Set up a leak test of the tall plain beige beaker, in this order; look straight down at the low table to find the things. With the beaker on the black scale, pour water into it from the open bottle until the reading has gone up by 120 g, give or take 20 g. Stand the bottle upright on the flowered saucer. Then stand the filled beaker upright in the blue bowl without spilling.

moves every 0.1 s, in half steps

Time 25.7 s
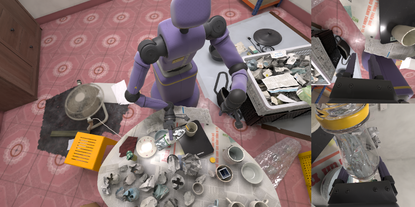C562 R496706299506525403488404474060e447664352 L566688326500600500400500501034e585658376

hold
hold
R500498500
R499498498
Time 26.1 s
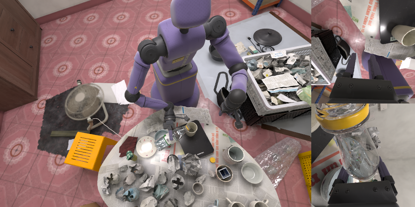C562 R496706299506525403488404474060e447664352 L566688326500600500400500501034e585658376

hold
hold
R499498502
hold
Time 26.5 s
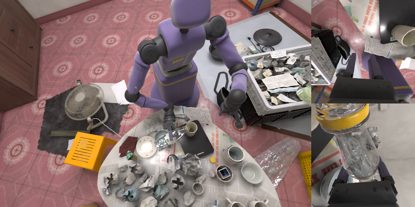C562 R496706298506525403488404474060e447664352 L566688326500600500400500501034e585658376

hold
hold
hold
hold
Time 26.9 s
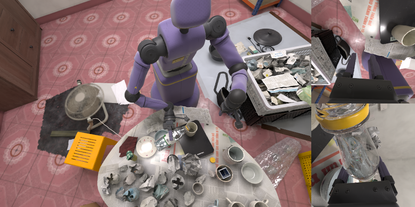C562 R496706298506525403488404474060e447664352 L566688326500600500400500501034e585658376

hold
hold
hold
R501484502493500512500
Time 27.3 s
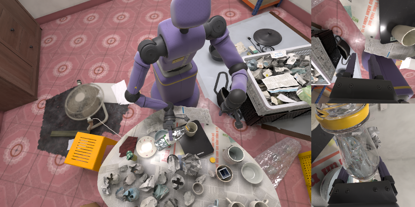C562 R496706298506524403489404475060e447664352 L566688326500600500400500501034e585658376

R498472501490500522500
R500474500489500520500
R501480502490500515500
R501486502495500510500
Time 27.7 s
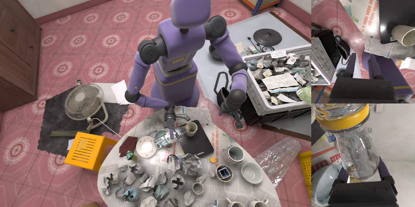C562 R496701299503518402502402482060e447663352 L566688326500600500400500501034e585658376

R500492500497500505500
R500494500
hold
hold
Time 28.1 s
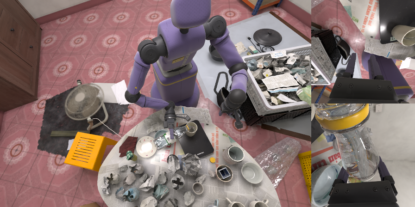C562 R496700298502518402504402483060e447663351 L566688326500600500400500501034e585658376

R499496502499500502500
R499494502
R501494502
R501496502499500502500
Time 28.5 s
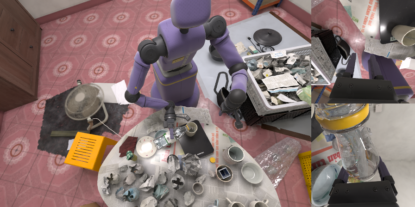C562 R496700298502517402505402483060e447663351 L566688326500600500400500501034e585658376

R501496502
hold
R501494502498500501500
R501494502499500502500
